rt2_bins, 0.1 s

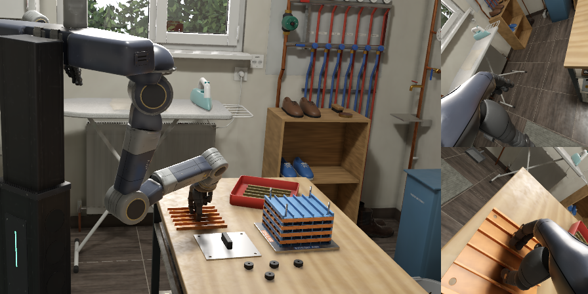R 383 -169 18, 0 0 -100, 67 74 0, 42, tips 15 18 124, 24 75 125, 6 75 125, -10 40 66, -21 39 60. L 336 359 363, 0 0 -100, -100 0 0, 96, tips 15 12 123, 21 -106 124, 4 -106 125, -13 -107 122, -28 -104 102. Base. Camera -1060 -1127 746, 82 50 -28, 54 -84 6

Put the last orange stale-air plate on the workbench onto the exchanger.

0 128 128 127 128 128 128 142 128 128 128 128 128 128 128 128 128 128 128 128 128 128 128 128 128 128 128 128 128 0 128 128 128 128 128 128 128 128 128 128 128 128 128 128 128 128 128 128
